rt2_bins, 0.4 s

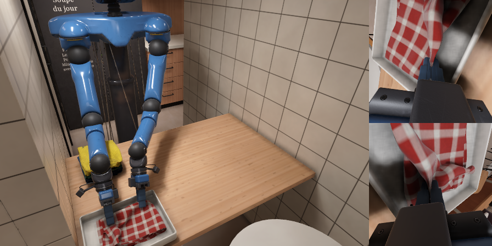R 771 -209 36, 56 -2 -83, 82 11 55, 7. L 735 -77 31, 60 -13 -79, -79 -22 -57, 4. Base. Camera 1406 -163 829, -79 33 -52, 38 93 1

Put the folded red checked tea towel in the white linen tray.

0 121 125 128 132 132 117 236 128 126 128 134 128 123 255 128 128 128
